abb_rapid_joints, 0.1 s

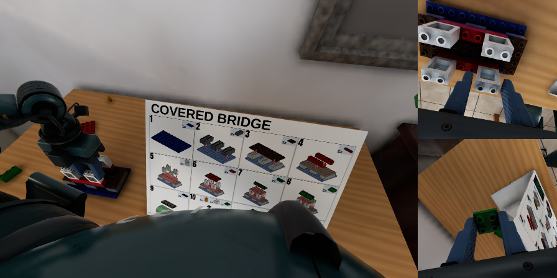R joints 115 45 -90 99 -70 104 -25, 440 -205 332, 1 1 -100, -99 16 -1, 31. L joints 96 109 -111 137 -98 86 40, 212 396 89, -12 -3 -99, 20 -98 0, 39. Torso joints 349. Base. Head 22 50. Camera 101 28 512, 59 24 -77, 37 -93 0
T_ROB_R: MoveAbsJ [114.6,45.3,-90.1,98.8,-69.9,103.7,-24.7], vmax, fine, tool0;
T_ROB_R: g_MoveTo 30.7;
T_ROB_L: MoveAbsJ [95.9,108.9,-111.2,136.7,-98.3,85.9,40.5], vmax, fine, tool0;
T_ROB_L: g_MoveTo 39.4;
Set_torso [348.7];
Set_base [0.0,0.0,0.0];
Set_head [21.8,50.3];

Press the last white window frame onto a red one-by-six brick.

T_ROB_R: g_MoveTo 0.0;
T_ROB_L: MoveAbsJ [95.9,109.0,-111.2,136.8,-98.4,85.8,40.5], vmax, fine, tool0;
T_ROB_L: g_MoveTo 45.9;
Set_base [-0.1,-0.1,0.0];
Set_head [21.7,50.3];
